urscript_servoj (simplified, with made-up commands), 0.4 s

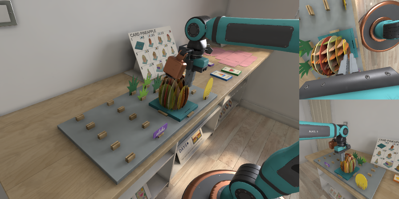R joints -17 -22 118 0 83 -91, 418 106 167, 1 0 -100, -95 -31 -1, 6. Camera -91 628 520, 71 -46 -53, -51 -86 6
servoj([-0.2915, -0.3821, 2.0668, -0.0027, 1.4499, -1.5911])
rq_move(242)

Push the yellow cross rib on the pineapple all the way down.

servoj([-0.2777, -0.3825, 2.0130, -0.0026, 1.5051, -1.6051])
rq_move(237)
